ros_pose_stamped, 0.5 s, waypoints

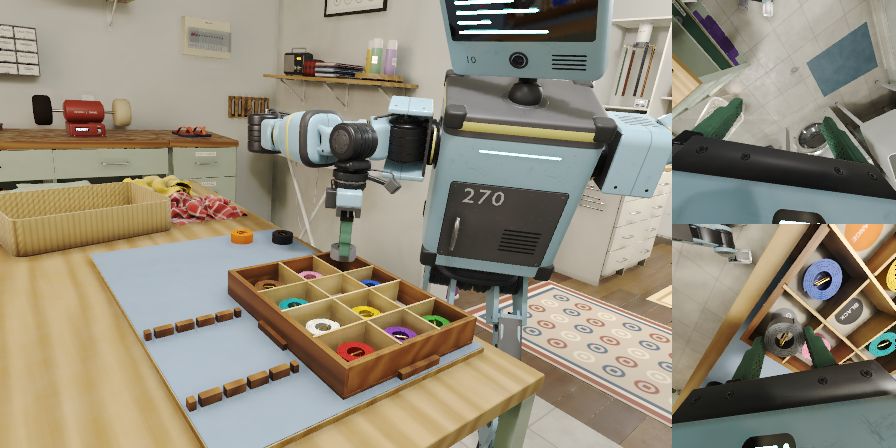R 339 -343 975, 0 0 -100, 99 16 0, 53. L 418 345 1223, 0 0 -100, 0 100 0, 110. Base. Camera 1200 -236 1278, -95 -14 -29, -17 98 8
right_pose: {position: {x: 0.3390, y: -0.3427, z: 0.9746}, orientation: {x: 0.648, y: 0.762, z: 0.001, w: 0.001}}
right_gripper: {position: 0.0535}
left_pose: {position: {x: 0.4182, y: 0.3447, z: 1.2227}, orientation: {x: -0.001, y: 1.000, z: 0.000, w: 0.000}}
left_gripper: {position: 0.1100}
base: {forward: 0.0000, left: 0.0000, turn_left: 0.000}

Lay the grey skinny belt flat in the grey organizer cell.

right_pose: {position: {x: 0.3390, y: -0.3425, z: 0.9552}, orientation: {x: 0.648, y: 0.762, z: 0.001, w: 0.000}}
right_gripper: {position: 0.0437}
left_pose: {position: {x: 0.4181, y: 0.3449, z: 1.2228}, orientation: {x: -0.001, y: 1.000, z: 0.000, w: 0.001}}
base: {forward: 0.0000, left: 0.0001, turn_left: 0.000}
